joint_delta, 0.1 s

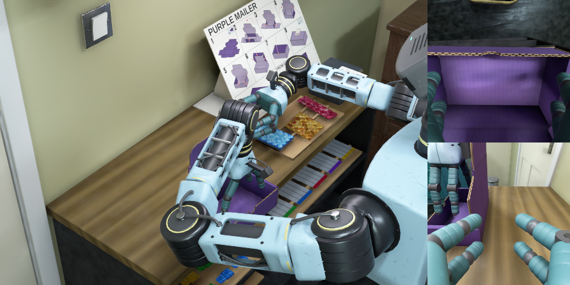R joints 55 35 -48 58 130 -81 1, 570 -121 923, -5 96 -27, 100 6 3, 36, tips 19 -26 131, 19 26 131, -19 26 131, -19 -26 131. L joints 70 25 -71 100 74 -103 -17, 447 57 877, 0 1 -100, -4 100 1, 112, tips 18 70 129, 19 -71 128, -19 -71 129, -19 70 129. Torso joints 631. Base. Camera -275 907 1879, 54 -58 -61, -73 -69 1

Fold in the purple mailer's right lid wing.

R497503498505507511516499t500500501i500500501m500500501r500500500 L471479470446457550472500t500500500i500500501m500500501r500500500 B500500500
